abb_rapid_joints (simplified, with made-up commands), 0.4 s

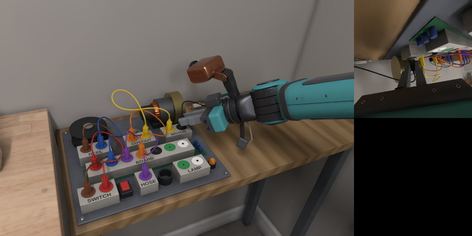R joints -13 -7 131 85 36 -108, 615 260 54, 49 72 -49, -82 57 0, 13. Camera 52 408 461, 80 -18 -57, -18 -98 5
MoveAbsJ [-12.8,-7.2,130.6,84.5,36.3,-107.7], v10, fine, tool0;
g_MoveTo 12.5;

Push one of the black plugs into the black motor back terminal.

MoveAbsJ [-12.8,-6.5,131.4,86.3,36.0,-110.1], v30, fine, tool0;
g_MoveTo 0.0;
